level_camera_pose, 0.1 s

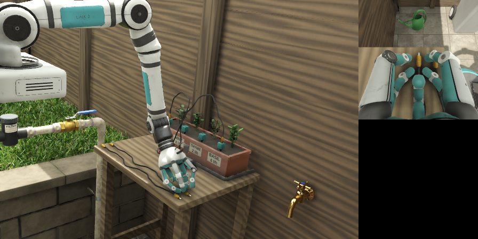R 73 617 1128, 43 76 -48, -85 53 7, 34, tips 0 -36 147, 35 -12 147, 12 12 146, 13 -17 93, -14 -7 146. Camera 1432, 3 31 95, 100 -10 0
R518654532543576452415553507034t500500500i500500500m500500500r500500500l500500500

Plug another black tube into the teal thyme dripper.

R518655532543577452415552507031m487496499r500500501l506510500
